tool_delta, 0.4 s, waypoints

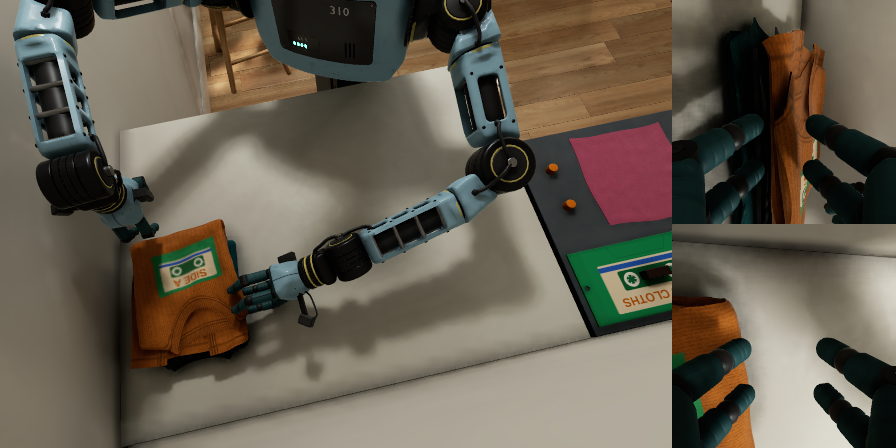R -399 641 268, -17 97 17, -23 -21 95, 43, tips 19 -30 131, 19 30 131, -19 30 131, -19 -30 131. L -201 695 113, -91 31 -28, -30 -95 -10, 28, tips 19 22 131, 19 -22 131, -19 -22 131, -19 22 131. Base. Camera 754, -4 93 35, 100 4 0

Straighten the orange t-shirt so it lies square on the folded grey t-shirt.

R500500500500500500499t500500500i500499500m500500500r500500500 L495516495495500500499t500500500i500500500m500500500r500500500 B500500500
